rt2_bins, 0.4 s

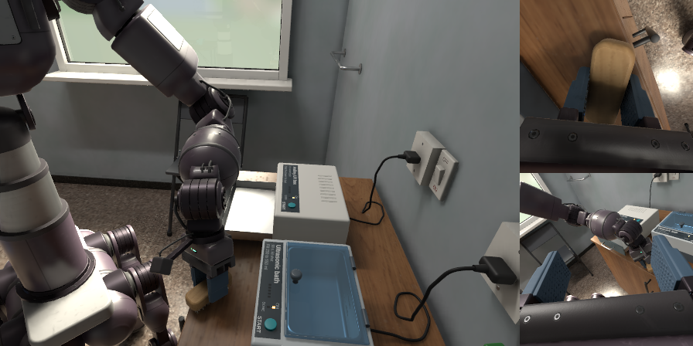R 469 -53 384, -11 99 -7, 98 10 -18, 94. L 514 230 28, 27 -14 -95, -96 -12 -26, 37. Camera 858 52 500, -66 56 -51, 64 77 2

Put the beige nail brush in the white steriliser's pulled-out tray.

0 128 128 128 128 128 128 0 117 143 174 128 128 154 181
